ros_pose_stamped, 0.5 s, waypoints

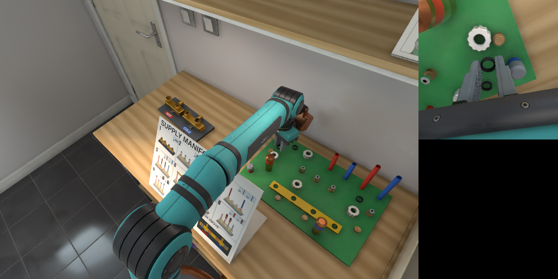R 763 141 57, 0 0 -100, 17 99 0, 20. Base. Camera 269 -177 833, 32 54 -78, 76 -64 -13
pose: {position: {x: 0.7626, y: 0.1415, z: 0.0573}, orientation: {x: 0.086, y: 0.996, z: -0.002, w: 0.001}}
gripper: {position: 0.0204}
base: {forward: 0.0000, left: 0.0000, turn_left: 0.000}

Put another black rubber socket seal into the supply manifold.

pose: {position: {x: 0.6873, y: 0.3223, z: 0.0862}, orientation: {x: 0.091, y: 0.996, z: 0.002, w: 0.002}}
gripper: {position: 0.0122}
